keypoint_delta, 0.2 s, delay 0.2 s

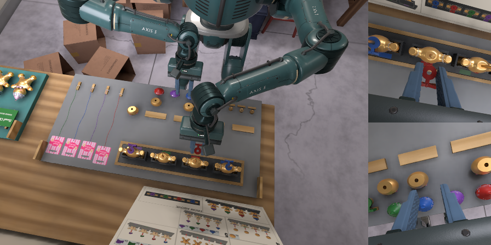R 2 642 364, -6 94 -34, -99 0 17, 34. L 45 591 134, -4 94 -33, -99 1 16, 21. Base. Camera 746, 0 94 35, 100 -1 0

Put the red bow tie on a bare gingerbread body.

R500500500 L498503478518500499477501505
